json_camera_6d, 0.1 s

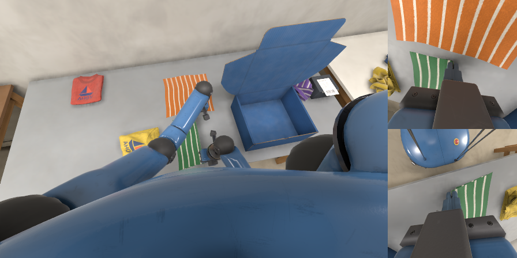R 49 152 770, -27 41 87, -95 5 -32, 2. L 4 -75 870, -17 42 89, 97 -10 23, 2. Base. Camera 1594, 0 -40 -92
{"right": {"position": [0.049, 0.152, 0.770], "rotation": [0.173, 0.910, -0.376, -0.947, 0.048, -0.319], "gripper": 0.002}, "left": {"position": [0.004, -0.075, 0.870], "rotation": [-0.184, -0.903, 0.388, 0.967, -0.096, 0.235], "gripper": 0.002}, "base": [0.000, 0.000, 0.000]}

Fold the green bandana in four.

{"right": {"position": [0.058, 0.154, 0.777], "rotation": [0.173, 0.907, -0.384, -0.946, 0.044, -0.322], "gripper": 0.004}, "left": {"position": [0.013, -0.074, 0.878], "rotation": [-0.184, -0.901, 0.394, 0.966, -0.092, 0.240], "gripper": 0.004}, "base": [0.000, 0.000, 0.000]}
